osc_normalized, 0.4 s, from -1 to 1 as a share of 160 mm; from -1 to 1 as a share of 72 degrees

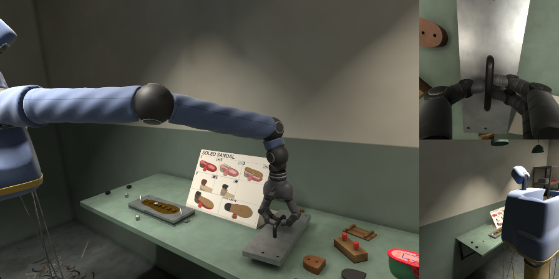R 786 -843 74, -1 1 -100, -28 96 1, 7, tips 0 -16 158, 15 13 160, -15 13 160. Base. Camera -33 -1477 620, 62 76 -20, 76 -64 -8

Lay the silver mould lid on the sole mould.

[-0.076, -0.021, 0.080, 0.000, 0.000, 0.000, 1.00, 0.000, 0.000, 0.000, 0.000, 0.000, 0.000, 0.000, 0.000, 0.000, 0.000, 0.000, 0.000]
